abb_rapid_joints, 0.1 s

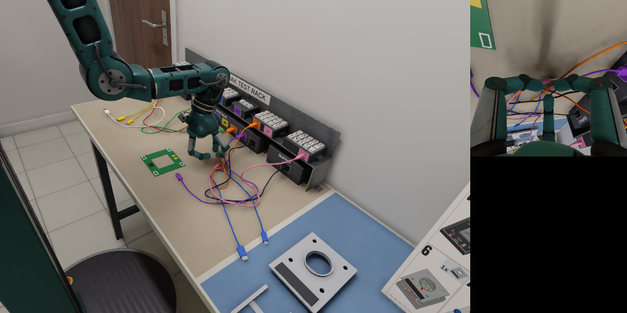R joints 6 6 83 -2 -112 15, 403 -69 33, 24 -23 -94, 91 -29 31, 21, tips 0 -19 136, 16 9 136, -16 10 136. Torso joints 813. Base. Camera -30 -603 554, 56 57 -60, 76 -64 9
MoveAbsJ [6.4,6.0,83.3,-2.0,-112.4,14.9], vmax, fine, tool0;
g_MoveTo 21.2;
Set_thumb [0.0,-19.0,136.2];
Set_index [16.2,9.4,136.4];
Set_middle [-16.5,9.5,136.0];
Set_torso [812.8];
Set_base [0.0,0.0,0.0];

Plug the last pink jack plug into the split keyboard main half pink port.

MoveAbsJ [6.6,8.1,78.4,-2.1,-112.1,14.7], vmax, fine, tool0;
g_MoveTo 21.1;
Set_thumb [0.0,-19.1,136.3];
Set_index [16.0,9.1,136.3];
Set_middle [-16.6,9.4,135.9];
